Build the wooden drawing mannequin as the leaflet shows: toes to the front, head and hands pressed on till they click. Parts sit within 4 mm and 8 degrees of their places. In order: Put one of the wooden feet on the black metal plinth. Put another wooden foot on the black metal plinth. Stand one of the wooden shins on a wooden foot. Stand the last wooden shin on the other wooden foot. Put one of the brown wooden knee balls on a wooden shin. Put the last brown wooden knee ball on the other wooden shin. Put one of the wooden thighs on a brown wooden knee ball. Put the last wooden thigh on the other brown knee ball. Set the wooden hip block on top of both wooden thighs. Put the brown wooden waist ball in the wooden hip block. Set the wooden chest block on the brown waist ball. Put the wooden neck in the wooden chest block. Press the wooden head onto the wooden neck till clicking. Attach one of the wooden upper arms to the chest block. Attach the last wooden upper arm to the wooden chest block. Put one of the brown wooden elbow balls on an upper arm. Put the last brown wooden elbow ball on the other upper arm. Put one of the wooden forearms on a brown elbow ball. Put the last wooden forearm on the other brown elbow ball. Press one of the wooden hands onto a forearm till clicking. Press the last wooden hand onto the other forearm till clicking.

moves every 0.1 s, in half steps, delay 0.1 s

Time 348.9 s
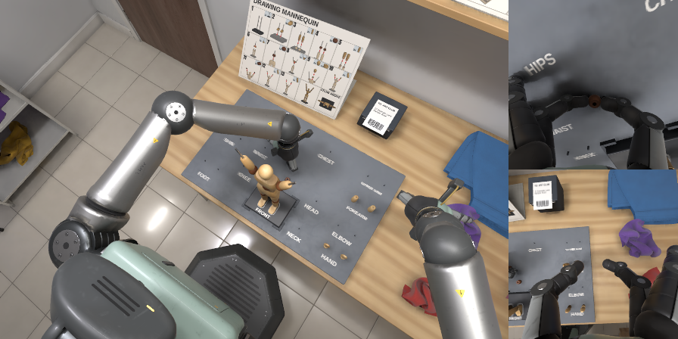C570 R584697299529587541582499443028t500476645i523602629m500522646r477601631e565630196 L506758355500600501543501410014t500518629i523402633m500487630r477402633e439652345

L498502497i500506505r500506505
L497498499500500500500
L499490498
L499480496496500498500
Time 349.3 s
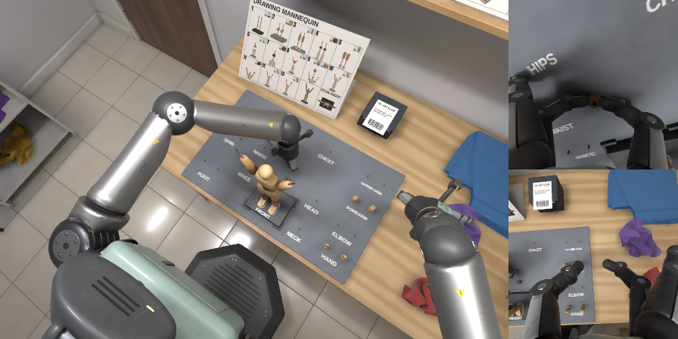C570 R584697299529587541582500443028t500476645i523602629m500522646r477601631e565630196 L506757355499600502543502410014t500518629i523406636m500487630r477406636e439651345

L494458495
L489438495498500497500
L483418493497500495500
L474406491495500496500
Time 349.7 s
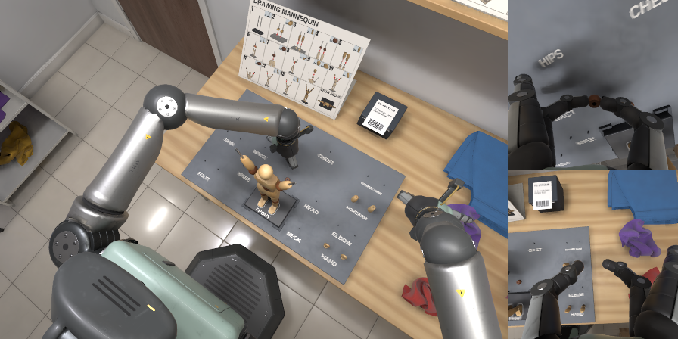C570 R584697299529587541582500443028t500476645i523602629m500522646r477601631e565630196 L504745354501600500543499410014t500518629i523408638m500487630r477408638e433643346

L469400490495500496500
L470400489497500495500
L470398489497500495500
L470400489495500496500
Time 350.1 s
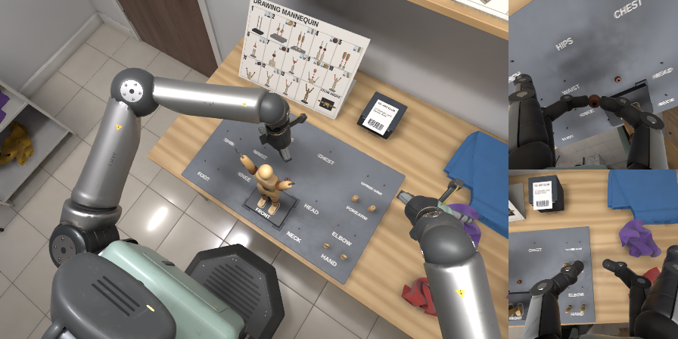C570 R584697299529587541582500443028t500476645i523602629m500522646r477601631e565630196 L498723352505600497543496410014t500518629i523408638m500487630r477408638e421630348

L470400489495500496500
L469400490497500495500
L469400490497500495500e455444480
L470398489494500495500e458438471
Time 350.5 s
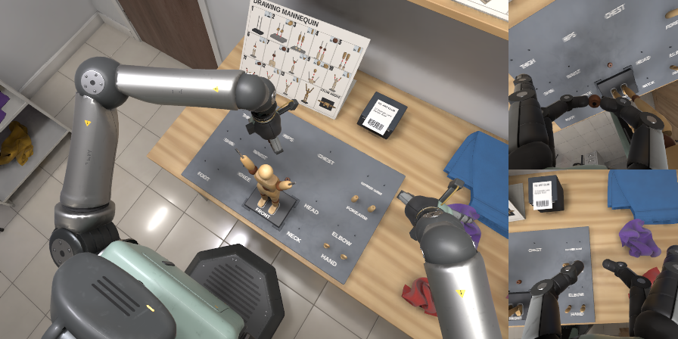C570 R584697299529587541582500443028t500476645i523602629m500522646r477601631e565630196 L492701350509599495542491410014t500518629i523408638m500487630r477408638e410619345

L470398489495500496500e461444468
L470400489497502495500e462444463
L469402487497500495500e462448463
L466404482494500495500e460456467
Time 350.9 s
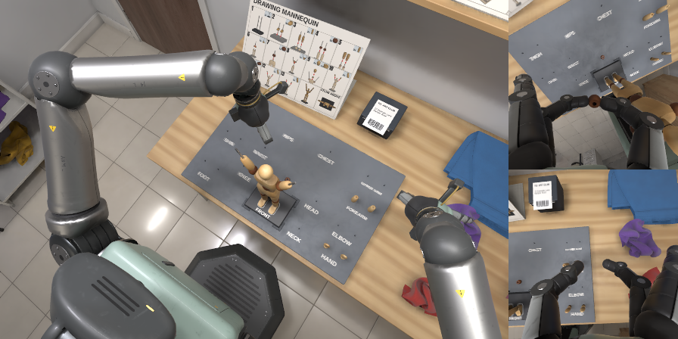C570 R584697299529587541582500443028t500476645i523602629m500522646r477601631e565630196 L486679347513599492542487410014t500518629i523408638m500487630r477408638e400606337

L460408474492500491500e447460466
L456416460492500488500e433472473
L449432443490498485500e419494492
L448452432489498484500
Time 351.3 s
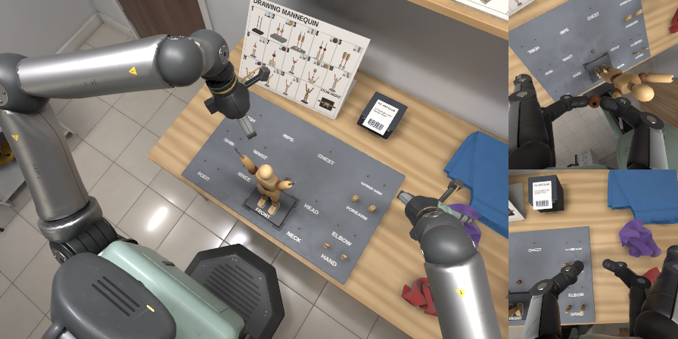C570 R584697299529587541582500443028t500476645i523602629m500522646r477601631e565630196 L477661338522597486541478412014t500518629i523408638m500487630r477408638e384601332

L453472433487498485500
L465488442489498488500
L481504462493500493500e470532523
L495512479495500496500
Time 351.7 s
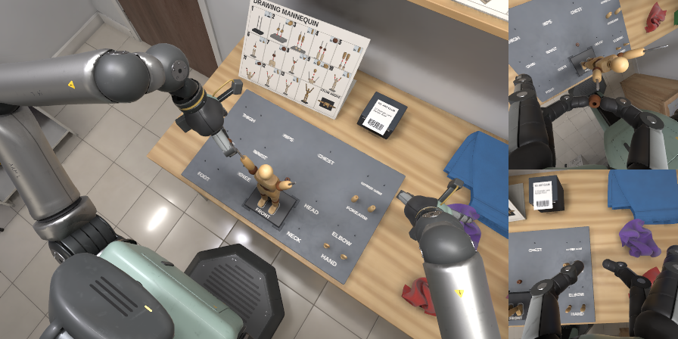C570 R584697299529587541582499443028t500476645i523602629m500522646r477601631e565630196 L470658327530593481540469414014t500518629i523408638m500487630r477408638e372605335

L502510492
hold
hold
hold
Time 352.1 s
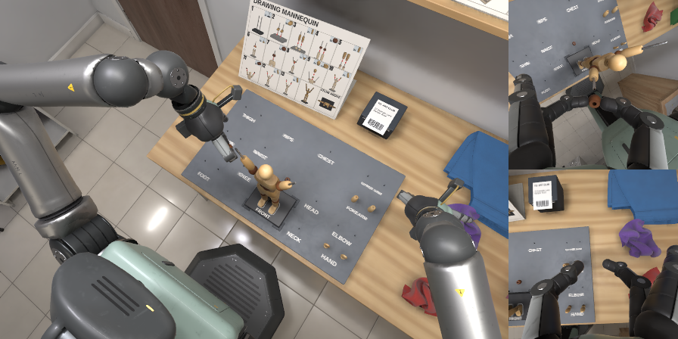C570 R584697299529587541582499443028t500476645i523602629m500522646r477601631e565630196 L470660325531593479540468414014t500518629i523408638m500487630r477408638e370609337

L504496502
L510496508503500501500
L512502506
L508506502
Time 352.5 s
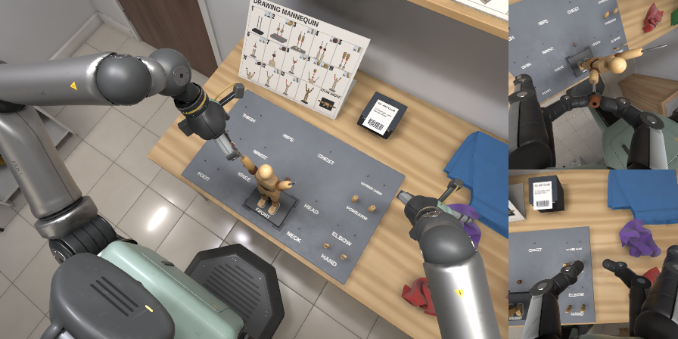C570 R584697299529587541582499443028t500476645i523602629m500522646r477601631e565630196 L472660326531593480540469414014t500518629i523408638m500487630r477408638e373608337

L503510498
L502512496
L504520495
L507528493
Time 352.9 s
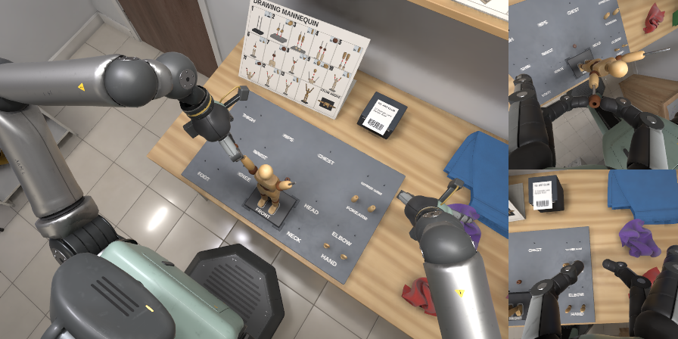C570 R584697299529587541582499443028t500476645i523602629m500522646r477601631e565630196 L474663326531593480540469414014t500518629i523408638m500487630r477408638e374609339

L509532492
L510532490
L507528493
L503516493
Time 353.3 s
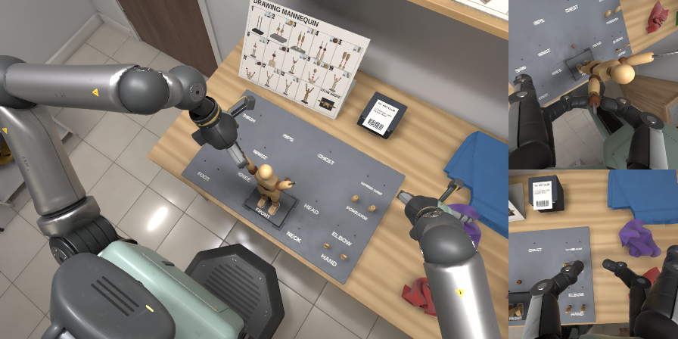C570 R584697299529587541582499443028t500476645i523602629m500522646r477601631e565630196 L476670324531593480540469414014t500518629i523408638m500487630r477408638e376611341

L499506496
hold
hold
L497500499t500498499m500504498r500501501
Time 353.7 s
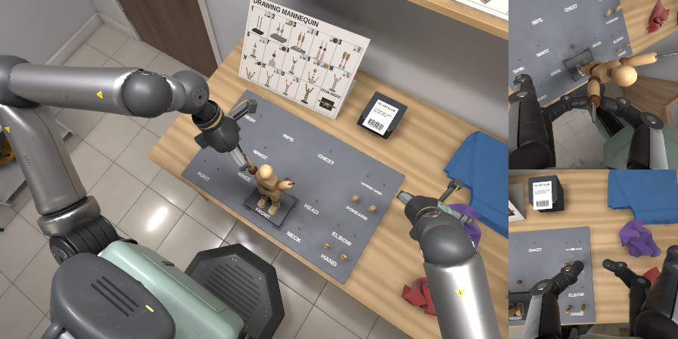C570 R584697299529587541582499443028t500476645i523602629m500522646r477601631e565630196 L477671324531593480540469414014t500518629i523408638m500487630r477408638e376612342

Lt500499500m500501500r500501500
Lt500501500m500499500r500499500
Lr500499499
Lt500501500m500499500
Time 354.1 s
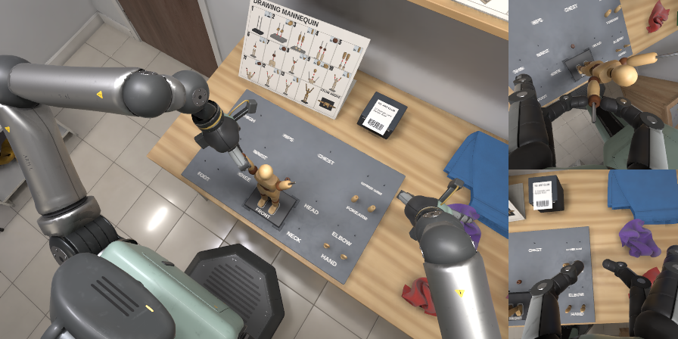C570 R584697299529587541582499443028t500476645i523602629m500522646r477601631e565630196 L477671324531593480540469414016t500519629i523408638m500485631r477409639e376612342

Lt500502500m500499500
Lt500504500m500497500
Lt500506500i500497497m500494500r500496497
Lt500504500i500494495r500493495
Lt500501500i500492493r500492494
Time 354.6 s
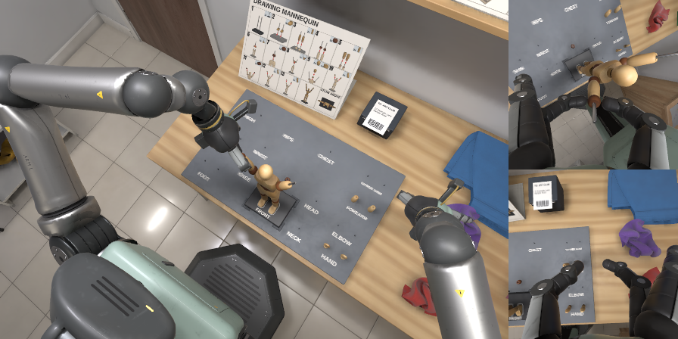C570 R584697299529587541582499443028t500476645i523602629m500522646r477601631e565630196 L477671324531593480540469414024t500523629i523408638m500481631r477406636e376612342

Li500491493r500494495
Li500493494r500496496
Li500494495
Lr500496497
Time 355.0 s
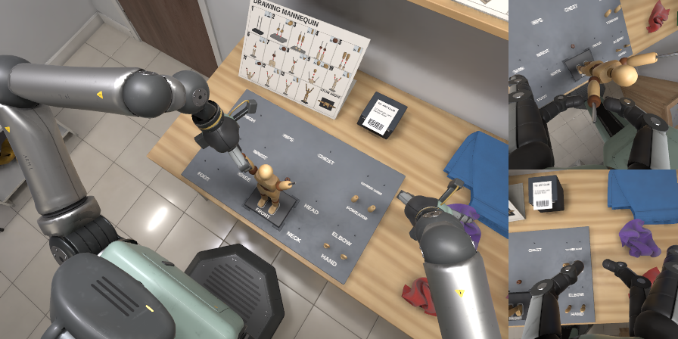C570 R584697299529587541582499443028t500476645i523602629m500522646r477601631e565630196 L477671324531593480540469414027t500523629i523402633m500479631r477401632e376612342

Li500496496r500498498
Li500497497r500496496
L496496498i500497497r500498498
L490490500
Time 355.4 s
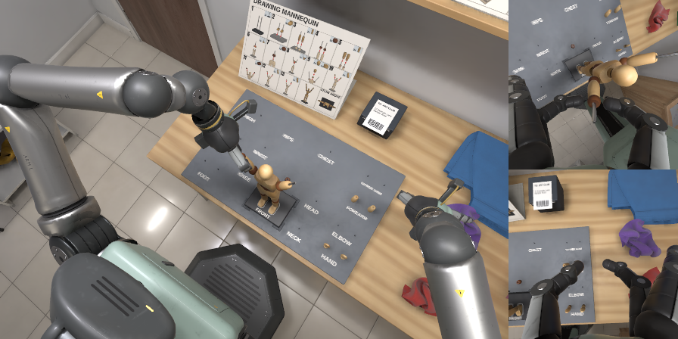C570 R584697299529587541582499443028t500476645i523602629m500522646r477601631e565630196 L477671324531593480540469414026t500523629i523401632m500479631r477399630e376612342

L481482501
L466474504502496499500
L454470507506490498500i500496496
L452488521512482496500
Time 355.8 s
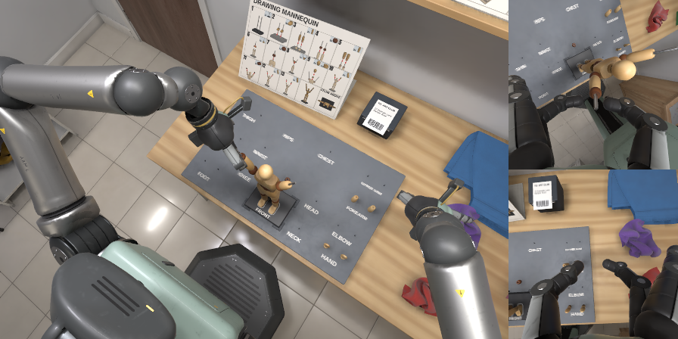C570 R584697299529587541582500443028t500476645i523602629m500522646r477601631e565630196 L472667325532593482542469414026t500523629i523400632m500479631r477397629e369611340

L457512532518476495500
L461528546521472495500e457510494
L463532555520470498500
L462536568520472498500
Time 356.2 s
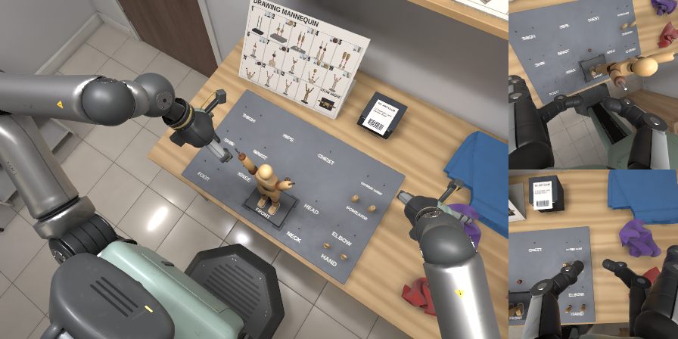C570 R584697299529587541582500443028t500476645i523602629m500522646r477601631e565630196 L463670334537593501556479420026t500523629i523400632m500479631r477397629e360614338

L464538581518476497500
L465538590516480499500
L467536593514484500500
L470536594513486501500e485524510
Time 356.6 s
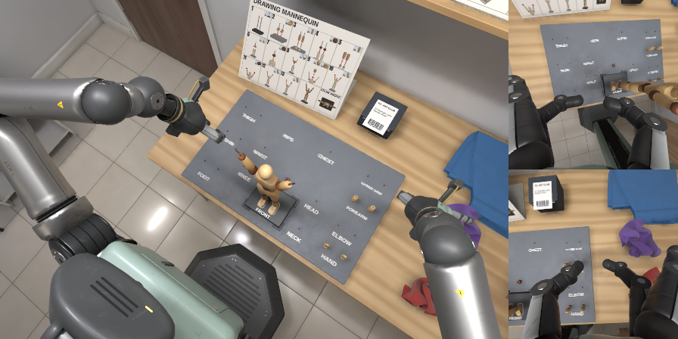C570 R584697299529587541582499443028t500476645i523602629m500522646r477601631e565630196 L455678352536591519569488429026t500523629i523400632m500479631r477397629e354621341

L470536594510486500500e487524509
L472532593510488500500e491526511
L472534593513488501500e496526512
L470536594513486501500e496524512
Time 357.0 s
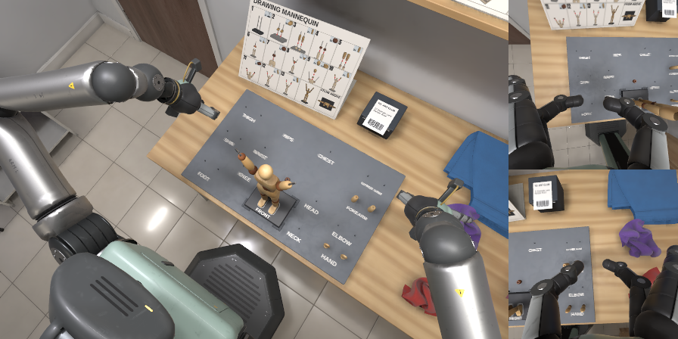C570 R584697299529587541582499443028t500476645i523602629m500522646r477601631e565630196 L449686373534590529575493435026t500523629i523400632m500479631r477397629e351626343

L472534593511486502500
L476528582510490500500
L481524567508492502500
L484516547507494500500
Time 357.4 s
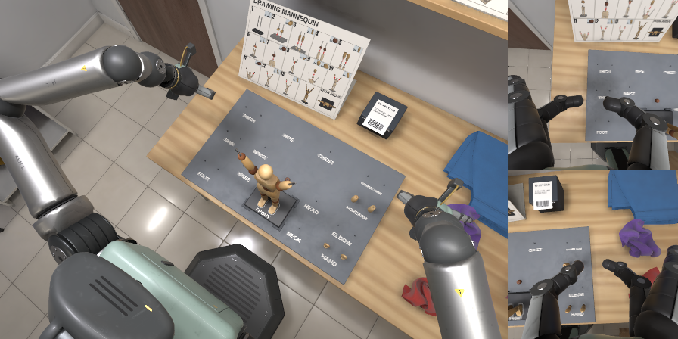C570 R584697299529587541582499443028t500476645i523602629m500522646r477601631e565630196 L444693393530588538581498441026t500523629i523400632m500479631r477397629e351631345

L489510527504496499500
L495502511
L498498501503498501500
hold
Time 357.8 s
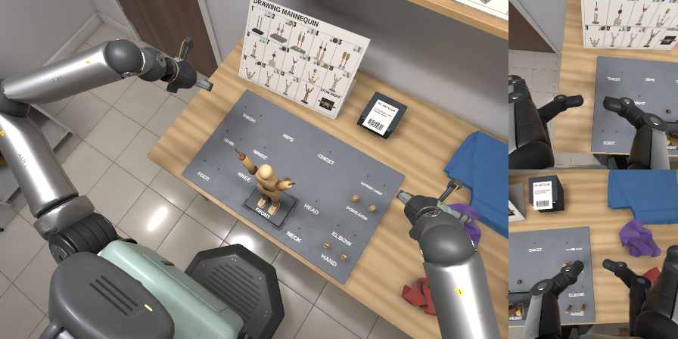C570 R584697299529587541582499443028t500476645i523602629m500522646r477601631e565630196 L442695399529587540582499443026t500523629i523400632m500479631r477397629e351632345

L501498497500500500500
hold
hold
hold
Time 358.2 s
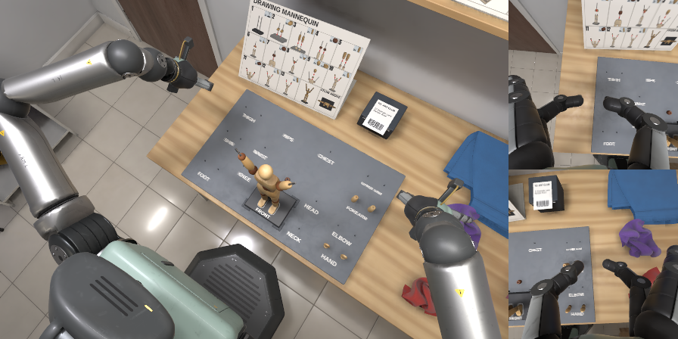C570 R584697299529587541582499443028t500476645i523602629m500522646r477601631e565630196 L442695399528587541582500443026t500523629i523400632m500479631r477397629e351632346

hold
hold
hold
L501498497
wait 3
B504500500
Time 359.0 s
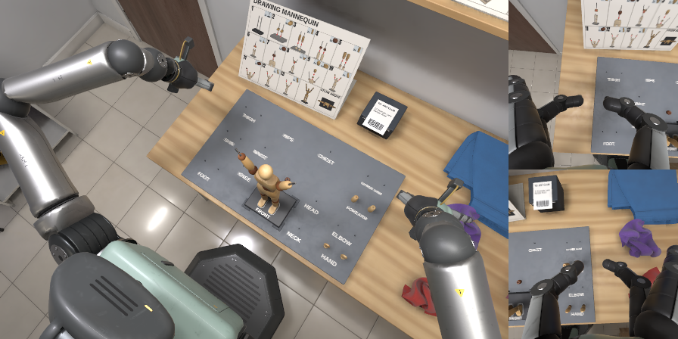C570 R584697299529587541582499443028t500476645i523602629m500522646r477601631e565630196 L442695398528587541582500443026t500523629i523400632m500479631r477397629e351632346

B514499500
B524499500
L503504505 B528499500
B523499500
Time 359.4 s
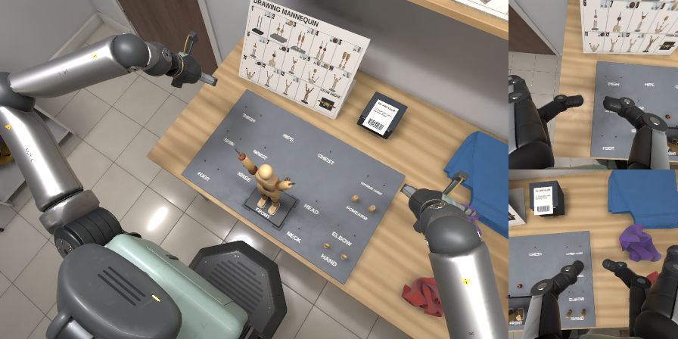C570 R589697306529587540582499443028t500476645i523602629m500522646r477601631e570630203 L448695405528587541582500443026t500523629i523400632m500479631r477397629e357632353

hold
hold
hold
hold
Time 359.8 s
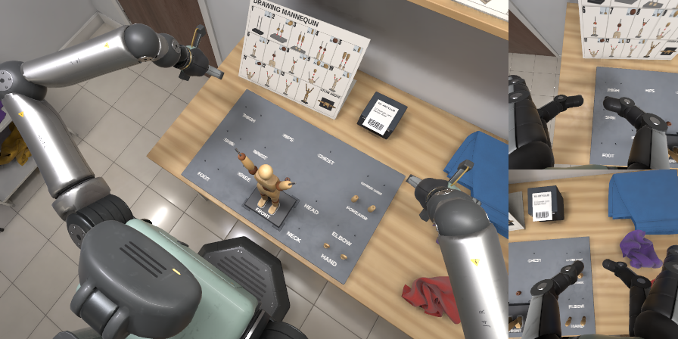C570 R590696307529586541582499443028t500476645i523602629m500522646r477601631e572630204 L448694406529586541582500443026t500523629i523400632m500479631r477397629e357632354

hold
hold
hold
L497496495
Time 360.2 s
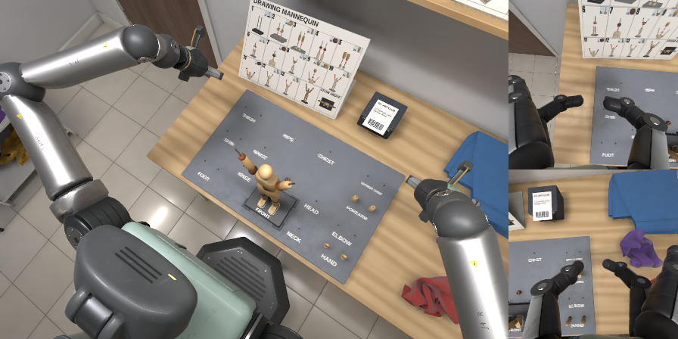C570 R591697308529587540582499443028t500476645i523602630m500522646r477601631e572630205 L449695408528587541582500443026t500523629i523400632m500479631r477397629e358632354

hold
hold
Rt500499501m500501501
Rt500491503m500509503
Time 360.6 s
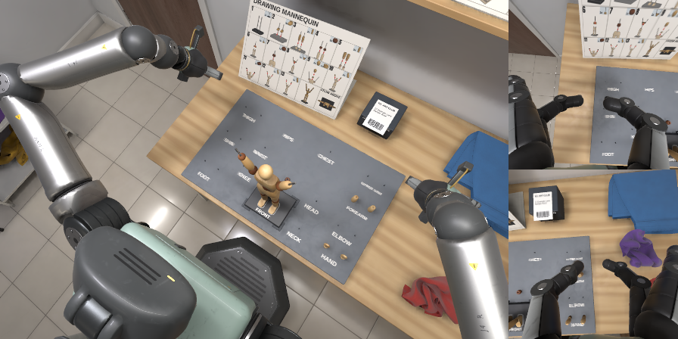C570 R591697308529587541582499443028t500476645i523602629m500522646r477601631e572630205 L449695407529587541582500443026t500523629i523400632m500479631r477397629e358632354

Rt500476505m500526504
Rt500461503m500539502
Rt500457498m500541498
Rm500530496
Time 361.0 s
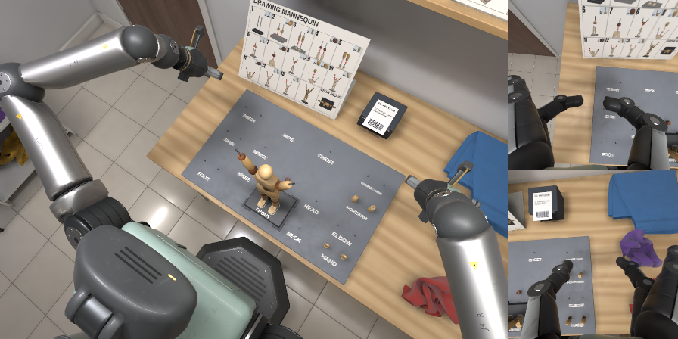C570 R591697308529587541582499443096t500445650i523602629m500558651r477601631e572630205 L449695407529587541582500443026t500523629i523400632m500479631r477397629e358632354

Rm500516496
Rt500489497
hold
R497500499t500499499m500499500r500502498
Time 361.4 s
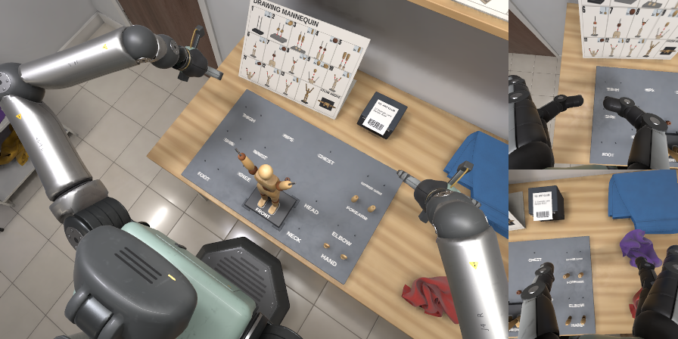C570 R591697308529587541582499443126t500426646i523602629m500573647r477601631e572630205 L449695407529587541582500443026t500523629i523400632m500479631r477397629e358632354

R493502500t500505500m500495500
R485506503498500501500t500509500m500492500e505506514
R473514507497500502500t500510499m500490499e507508524
R461522510495500503500t500510499m500489499e504502531
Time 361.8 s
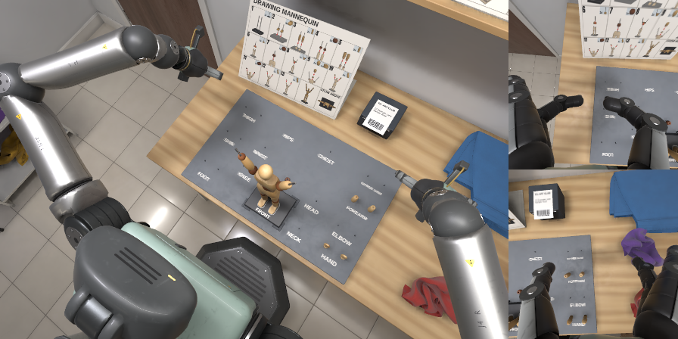C570 R588699309528588539582499443115t500433646i523602629m500565647r477600631e572631207 L449695407528587541582500443026t500523629i523400632m500479631r477397629e358632354

R448530516492500506500t500508499m500489499
R438536519490500507500t500507500m500489500
R432540521490500507500t500506500m500489500
R432542521491500508500t500506500m500489501
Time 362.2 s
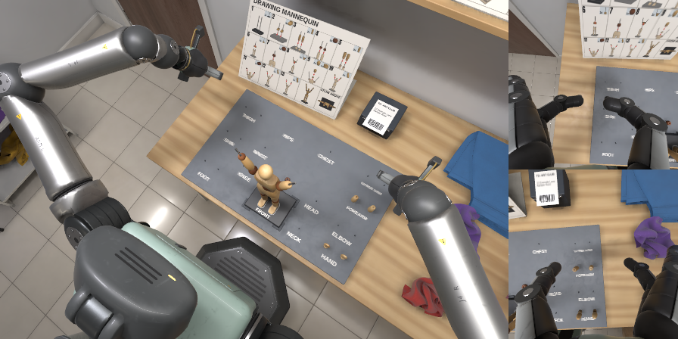C570 R575707313524591533582499443093t500441645i523602629m500552646r477600631e572629217 L449695407528587541582500443026t500523629i523400632m500479631r477397629e358632354

R430542522491500508500t500507500m500489496
R430542522492498506500t500508500m500488491e491490567
R430542522490498507500t500509500m500488487e487492570
R430542522491500508500t500509498m500490488e486498571
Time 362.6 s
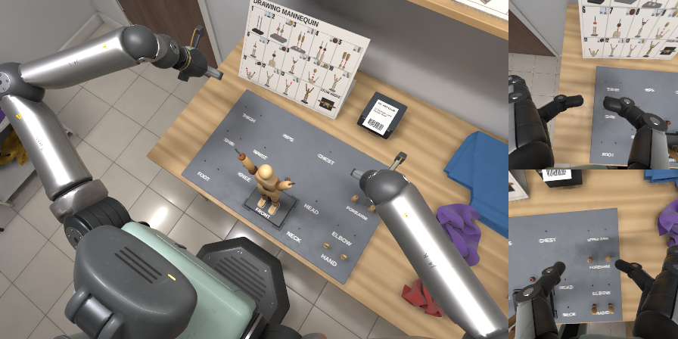C570 R560716318519594527582499443069t500449645i523602629m500536639r477600631e570627232 L449695407528587541582500443026t500523629i523400632m500479631r477397629e358632354

R430542522491500508500t500509495m500490492
R429542520490500507500t500509491m500490496
R432542521490500507500t500509489
R432542521491500508500t500509487
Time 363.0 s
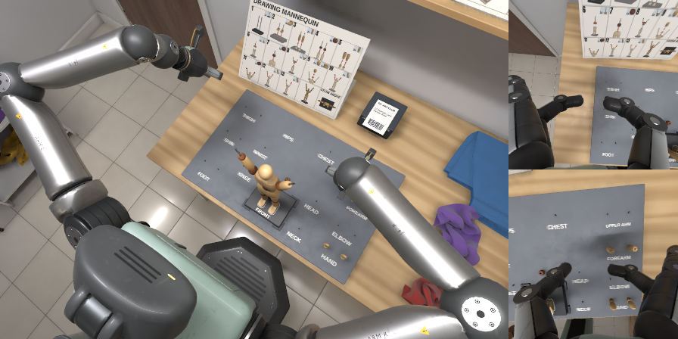C570 R544726322515597519582499443046t500461638i523602629m500525631r477600631e566628248 L449695407528587541582500443026t500523629i523400632m500479631r477397629e358632354

R430544522491500508500t500510491
R432544521490498507500t500509495
R432542521490498507500t500507499m500499500
R432542521491500508500t500506500e467522564
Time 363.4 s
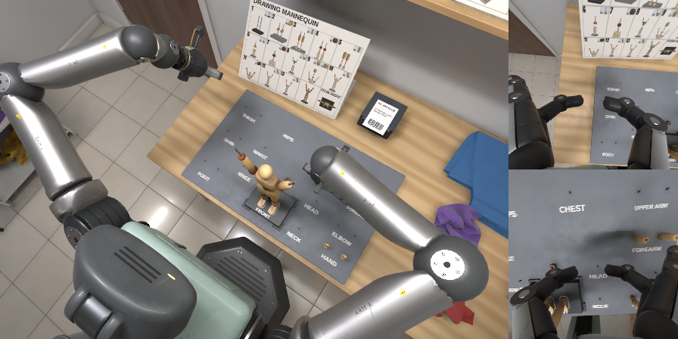C570 R529736327509599512582499443034t500471628i523602629m500523631r477600631e560633263 L449695407528587541582500443026t500523629i523400632m500479631r477397629e358632354

R432542521491500508500r500503497
R432542521491500508500
R435540518493500507500
R439538518492500506500t500501500
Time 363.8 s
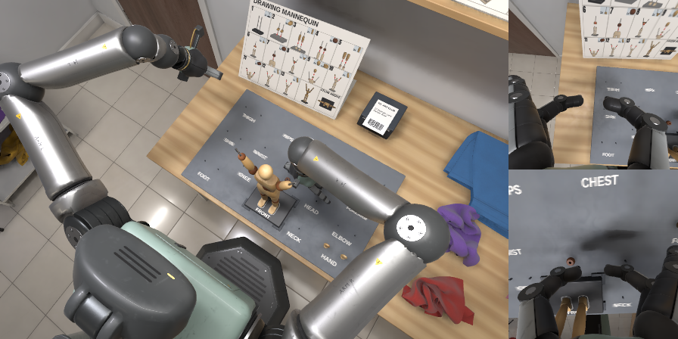C570 R514745332503600505582500443030t500475629i523602629m500523631r477600631e552639276 L449695407529587541582500443026t500523629i523400632m500479631r477397629e358632354

R450532515493500505500
R461524510496500505500
R475514505498500504500
R485508503
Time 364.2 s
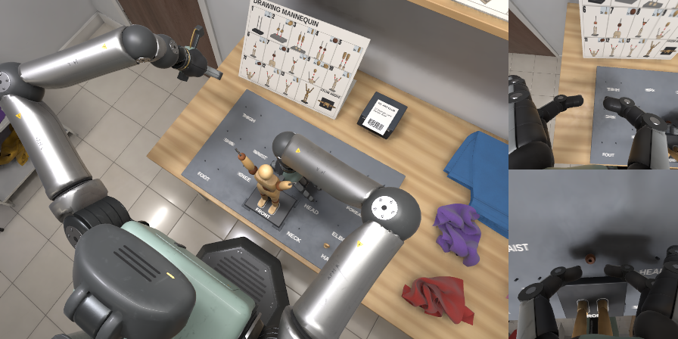C570 R505751334501600500582500443029t500475629i523602629m500523631r477600631e547644282 L449695408529587541582500443026t500523629i523400632m500479631r477397629e358632354

hold
hold
R501498497500500500500
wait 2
R501504497
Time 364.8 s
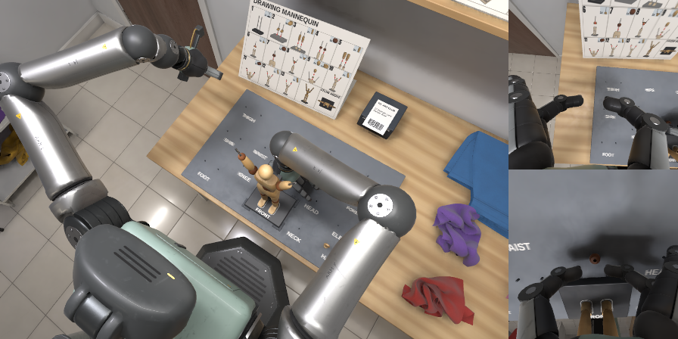C570 R504752335500600500582500443029t500475629i523602629m500523631r477600631e546645284 L449695407529587541582500443026t500523629i523400632m500479631r477397629e358632354

R503508498
R503510498
R503510498
R503510498
